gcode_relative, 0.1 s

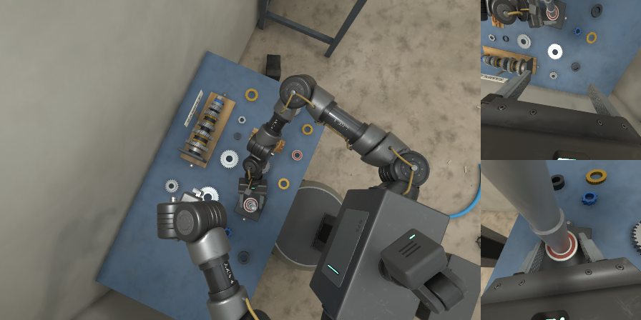R 406 15 40, -26 72 -64, 94 34 0, 67. L 571 96 404, 0 0 -100, 0 100 0, 110. Camera 467 -16 1231, 5 -10 -99, -91 -41 0

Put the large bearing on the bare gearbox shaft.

T1 G91 G1 X0.0 Y0.0 Z0.0 A0.0 B0.0 C0.0 S72.0
